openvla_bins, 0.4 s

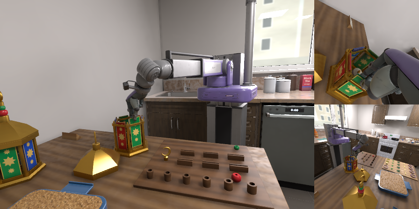R -101 57 727, 3 98 20, -57 -15 81, 0, tips 15 41 121, 23 53 121, 6 54 122, -8 29 65, -17 31 56. Base. Camera 1200, -6 -98 -19

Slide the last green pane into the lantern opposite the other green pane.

128 134 129 128 128 128 0 128 128 128 128 128 128 128 128 128 128 128 128 128 128 128 128 128 128
